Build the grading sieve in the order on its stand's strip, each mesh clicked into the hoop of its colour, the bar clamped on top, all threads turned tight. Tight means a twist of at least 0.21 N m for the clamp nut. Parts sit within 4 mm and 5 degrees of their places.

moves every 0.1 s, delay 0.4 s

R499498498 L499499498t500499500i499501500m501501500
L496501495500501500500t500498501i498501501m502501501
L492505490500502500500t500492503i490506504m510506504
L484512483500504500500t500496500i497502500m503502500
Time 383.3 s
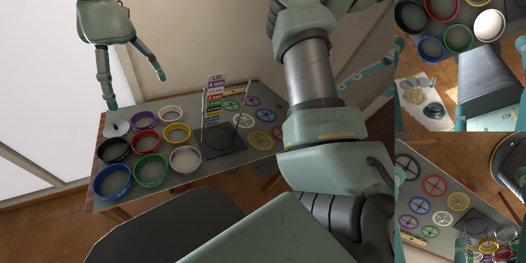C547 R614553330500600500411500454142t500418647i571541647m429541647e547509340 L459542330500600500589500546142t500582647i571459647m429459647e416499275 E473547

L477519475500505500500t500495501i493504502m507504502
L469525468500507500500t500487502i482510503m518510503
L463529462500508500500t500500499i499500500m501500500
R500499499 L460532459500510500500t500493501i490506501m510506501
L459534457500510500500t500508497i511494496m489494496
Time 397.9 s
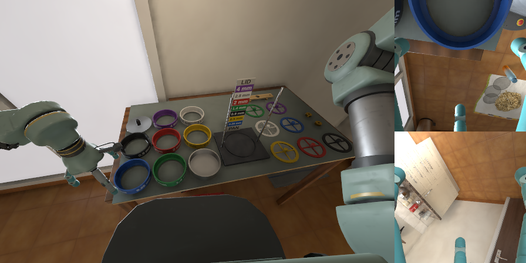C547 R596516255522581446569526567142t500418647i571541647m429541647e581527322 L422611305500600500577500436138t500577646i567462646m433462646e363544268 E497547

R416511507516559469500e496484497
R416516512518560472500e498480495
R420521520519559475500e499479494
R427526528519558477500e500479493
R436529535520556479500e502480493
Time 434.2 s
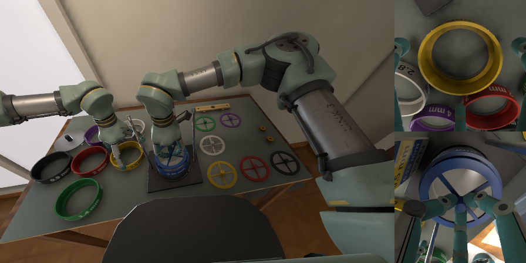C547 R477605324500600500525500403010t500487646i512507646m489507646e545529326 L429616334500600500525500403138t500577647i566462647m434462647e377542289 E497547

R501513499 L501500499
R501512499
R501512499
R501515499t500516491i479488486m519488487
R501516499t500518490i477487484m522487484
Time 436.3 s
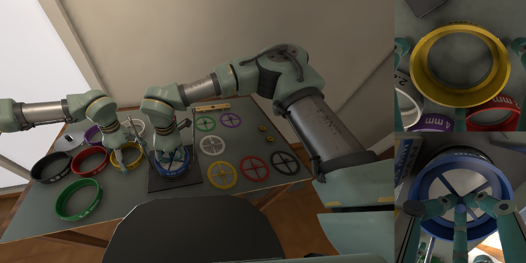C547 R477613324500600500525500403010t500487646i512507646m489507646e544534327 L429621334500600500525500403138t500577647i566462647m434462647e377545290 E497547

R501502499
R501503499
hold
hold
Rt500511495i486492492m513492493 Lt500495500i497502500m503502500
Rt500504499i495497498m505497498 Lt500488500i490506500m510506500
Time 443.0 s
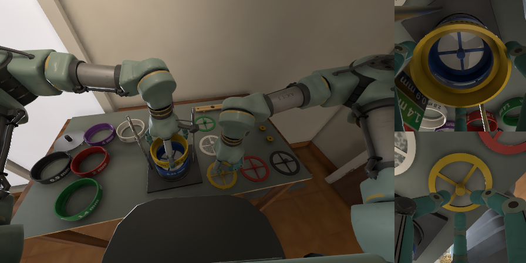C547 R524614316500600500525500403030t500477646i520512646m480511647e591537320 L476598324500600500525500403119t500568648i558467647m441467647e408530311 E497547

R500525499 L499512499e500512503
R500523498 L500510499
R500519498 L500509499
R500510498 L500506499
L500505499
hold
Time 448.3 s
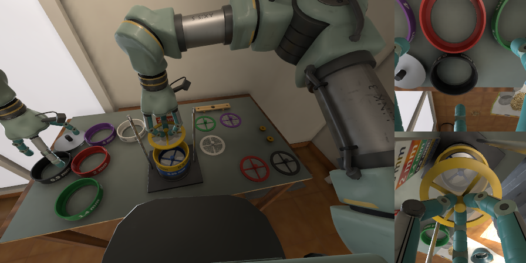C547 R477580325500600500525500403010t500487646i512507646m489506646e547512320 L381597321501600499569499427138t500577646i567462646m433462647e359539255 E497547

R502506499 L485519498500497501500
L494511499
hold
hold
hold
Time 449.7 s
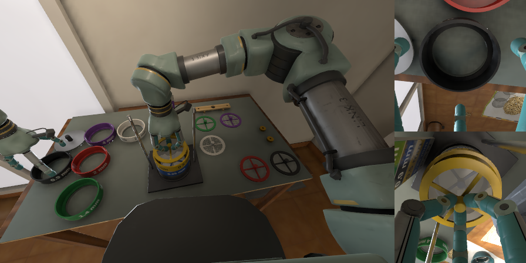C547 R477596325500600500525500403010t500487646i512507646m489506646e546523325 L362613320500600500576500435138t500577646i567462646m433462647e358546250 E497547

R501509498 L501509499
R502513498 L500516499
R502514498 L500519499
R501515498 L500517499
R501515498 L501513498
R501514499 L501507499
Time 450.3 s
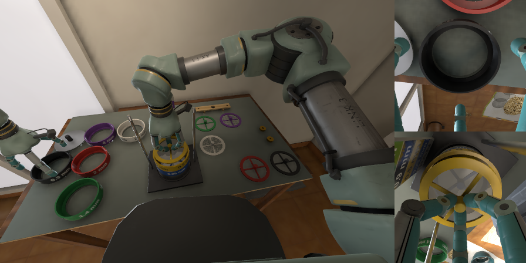C547 R477596325500600500525500403010t500487646i512507646m489506646e546524325 L362614320500600500576500435138t500577646i567462646m433462647e358546250 E497547

R501513499
R501513499
R501512499
R501512499
R501515499t500516491i481488487m519488487
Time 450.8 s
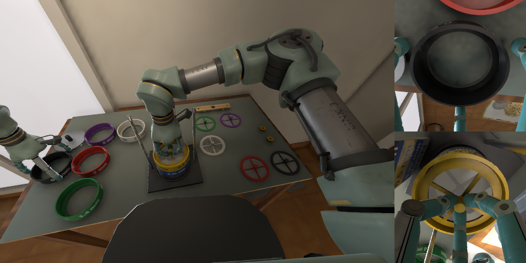C547 R477603324500600500525500403010t500487646i512507646m489506646e546528326 L362621320500600499576500435138t500577646i567462646m433462647e358548251 E497547

R501517499t500518490i478488485m523487484
Rt500520489i476486483m525486482
hold
Rt500519490
R502511498
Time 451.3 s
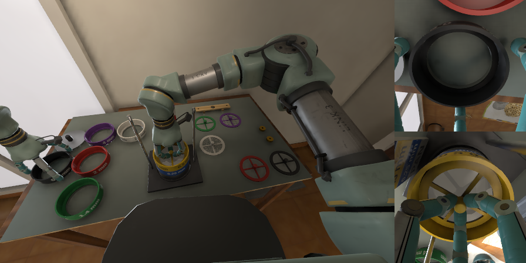C546 R477606325499600500525501403010t500487645i512507645m489506645e545530327 L362622320500600500576500435138t500577646i567462646m433462647e358548252 E497547

R502506498
R502501498
R501497498
R501496498
R501495498
Rt500517491i479488486m522487485
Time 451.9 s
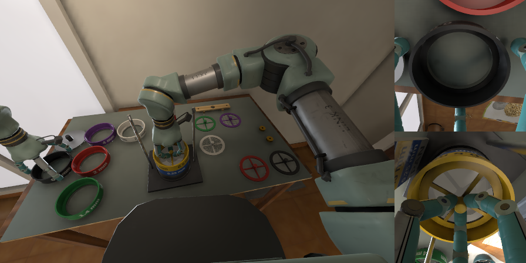C546 R477606325500600501525501403010t500487645i512507645m490506645e545530327 L362622321500600500576500435138t500577646i567462646m433462647e358548252 E497547

Rt500513493i483490490m518489489 L501498498
hold
hold
hold
R501500499
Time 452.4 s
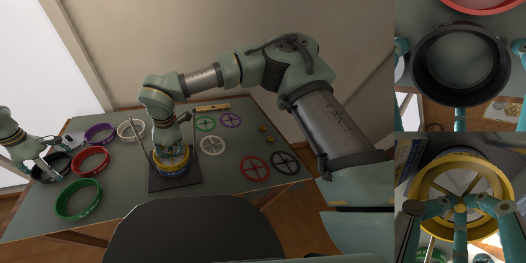C547 R477606324500600500525500403010t500487646i512507645m490506646e546529326 L362622320500600500576500435138t500577646i567462646m433462647e358548251 E497547

R501502499
hold
R501501499
Rt500515492i482489488m520488487
Rt500514493i483490489m519489488
Rt500516492i480488487m521488486
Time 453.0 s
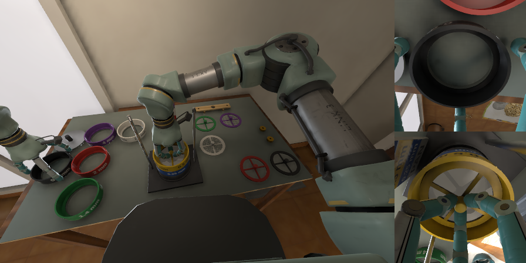C547 R477606324500600500525500403010t500487646i512507646m489506646e546529326 L362622320500600500576500435138t500577646i567462646m433462647e358548251 E497547

Rt500517490i478487485m523486483
Rt500509496i488493494m512493493 Lt500491500i492504500m507504500
Rt500499500i500500501m500500501 Lt500488500i489506500m510506500
Rt500498500i501501500m499501500 Lt500489500i489506500m509505500
Rt500497500i502501500m498501500 Lt500499500i501500500
Rt500497499i503502499m497502499 Lt500497502i489507502m510506502
Rt500493500i506503500m492504500 Lt500487503i476514502m522513502
R502496499t500492501i507504501m491505501 Lt500477502i465519499m531518500
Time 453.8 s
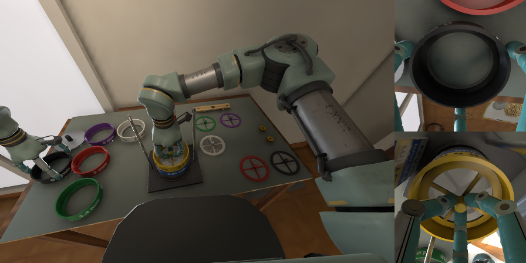C547 R477606324500600500525500403012t500486646i513508646m489507646e545530327 L362622320500600500576500435122t500568646i560465646m440466647e358548251 E497547

R502487499t500492501i508504501m491505501 Li467517499
R501475499t500495501i505503501m495503501 Li468517499m531516500
R501462499t500500501i500500501m499500500
R501451499t500502500i498499500m502499500 L501494499
R501441499 L501486499i468518499
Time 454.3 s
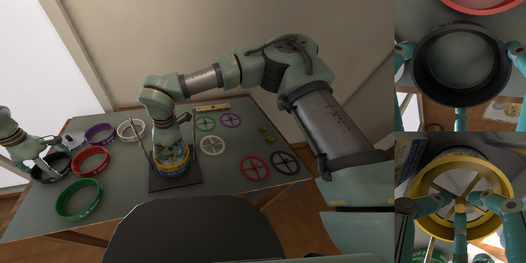C547 R477606324500600500525500403028t500478646i519511646m481511646e545530326 L362622320500600499576500435119t500568648i558467647m441467647e358548251 E497547

R501434499 L502474499
R502431498 L503461499
R502431498 L508449499500501500500
R502433498 L514441499500502500500e502481502
R505440498 L524438500500504500500
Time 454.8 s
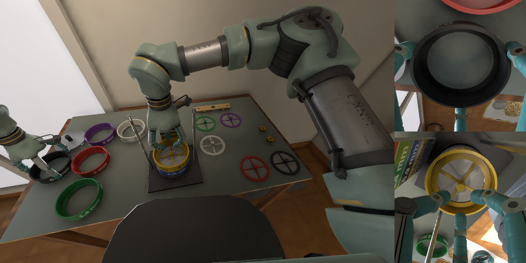C547 R477588324500600500525500403031t500477647i520512647m480512646e547520323 L362620320500600499576500435119t500568648i558467647m441467647e358548251 E497547

R510449499 L532439500500505500500
R519461500 L541444500500507500500
R528471500 L549449500500508500500
R539481500 L554453500500508500500
R550491500 L556456500499508500500
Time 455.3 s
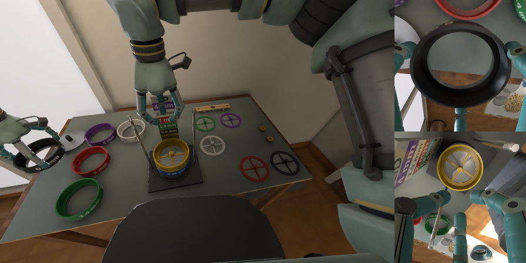C547 R478561324500600500525500403030t500477646i520512647m480512646e548503316 L367599320500600500574500433119t500568648i558467647m441467647e358543250 E497547

R559500501 L557457500499509500500
R564507501 L557458501500509500500
R566514502 L557458501500509500500m531517500
R565520501 L557458500500509500500
R563526501 L557458500500509500500
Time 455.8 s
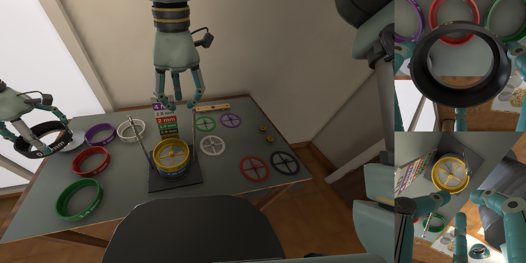C547 R492551325500600500525500403030t500477646i520512647m480512646e559497311 L387578321500600500566500425119t500568648i558467647m441467647e361533256 E497547

R561531501 L557458500500509499500
R559535501 L557458500500509499500
R557537501 L557458500500509499500
R556539501 L558460500500509500500
R556539500 L559462501500509500500
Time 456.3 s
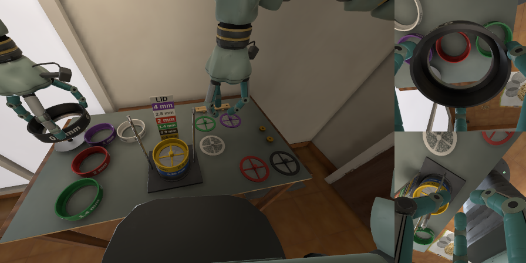C547 R518559326500600500525500403030t500477646i520512647m480512646e584502309 L411561322499600500556500417119t500568648i558467647m441467647e368521267 E497547

R556539500 L561466501500509500500
R556539500 L563470501500509500500
R555540501 L565477500500510500500
R555540501 L565484500500509500500
R555539501 L562493500500509499500
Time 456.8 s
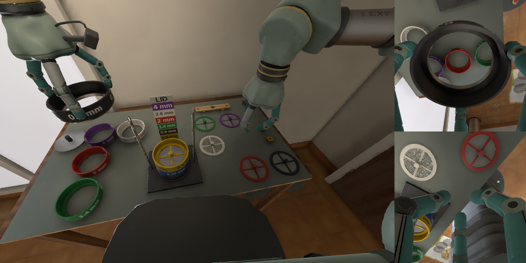C547 R542575327500600500525500403030t500477646i520512647m480512646e606513303 L435545323500600500544500410119t500568648i558467647m441467647e382507278 E497547

R555539500 L555502500500508499500
R554539500e528525470 L546513500500506499500
R553539501 L536523500500505500500
R548536501 L527535500
R541534501 L519547500500503499500
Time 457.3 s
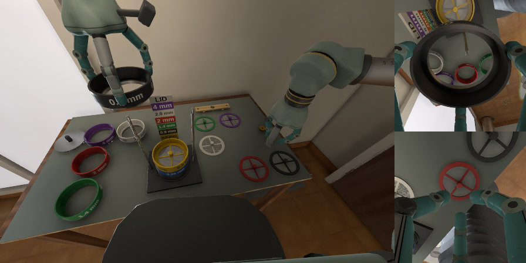C547 R565593329499600500525500403030t500477646i520512647m480512646e623527292 L462537324499600500532500405119t500568648i558467647m441467647e401498290 E497547

R530529500 L512557499
R519523499 L505563499
R510516499 L501566499i469519499m531518499
L499566498
L499562498
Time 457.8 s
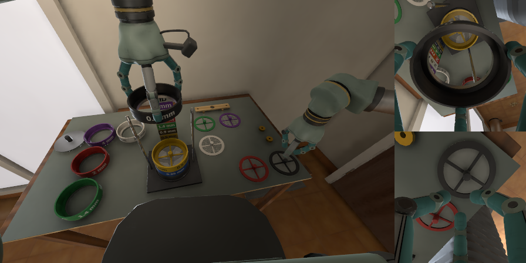C547 R586609330499600499525500403030t500477646i520512647m480512646e634537280 L475551325499600499526500403119t500568648i558467647m442467647e410503301 E497547

L499555498
L499544498
L499532498
L499520499501500500500
hold
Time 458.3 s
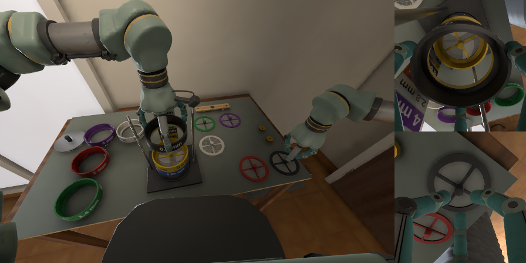C547 R590615330500600500525500403030t500477646i520512647m480512646e636541278 L477576325500600499525499403119t500568648i558468647m442467647e408520309 E497547

hold
hold
hold
hold
hold
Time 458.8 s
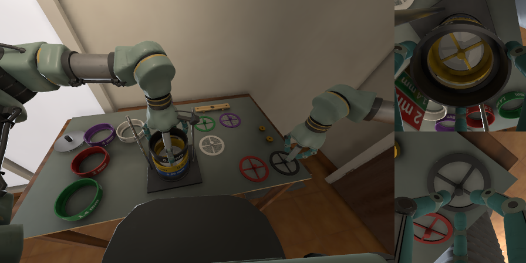C547 R590615330500600500525500403030t500477646i520512647m480512646e636541278 L477590325500600500525500403119t500568648i558468647m442467647e408529311 E497547

R497498499 L497499498
hold
hold
L498499499
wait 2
R499505499 L499504499
R499512499 L499508499
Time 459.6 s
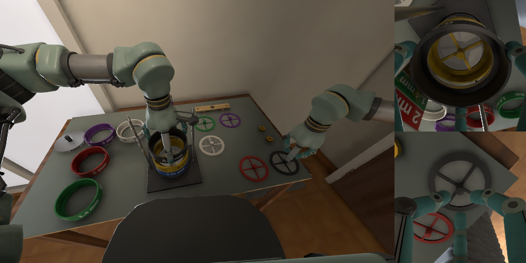C547 R590615330500600500525500403030t500477646i520512647m480512646e636541278 L476590324500600500525500403119t500568648i558468647m442467647e407529311 E497547

R499520499 L499512499
R500524500 L499512499
R500523499 L499511499
R499518499 L499509499
R499510499 L499507499
R499504499 L499506499
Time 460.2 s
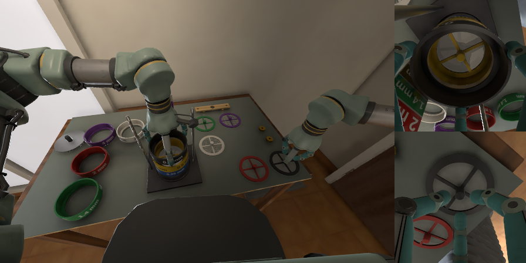C547 R590618330500600500525500403030t500477646i520512647m480512646e635542279 L476593325500600500525500403119t500568648i558468647m442467647e407531312 E497547

hold
hold
hold
Rt500505500i496498500m504497500 L499500499t500489501i484509501m516510501
Lt500501500i500500501m500500501
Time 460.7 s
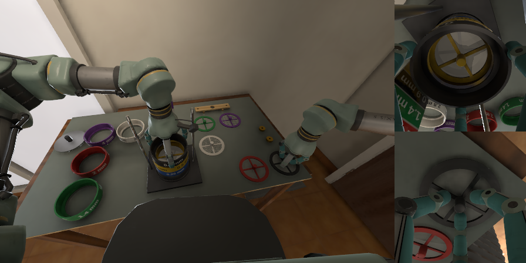C547 R590626330500600500525500403030t500477646i520512647m480512646e635545280 L476597325500600500525500403119t500568648i558468647m442467647e407534312 E497547

Rt500505500i496497500m504497500 Lt500501500i501499500m499499500
Rt500505500i496497500m504498500 Lt500502500i502499500m498498500
Rt500505500i496497500m504498500 Lt500503500i503499500m498498500
Rt500505500i495498500m504498500 L499498499t500507500i506496500m494496500
Rt500499500i495498500m505497500 L499490498t500505500m495497500
Ri495497500m500500499 L499480498i503497500
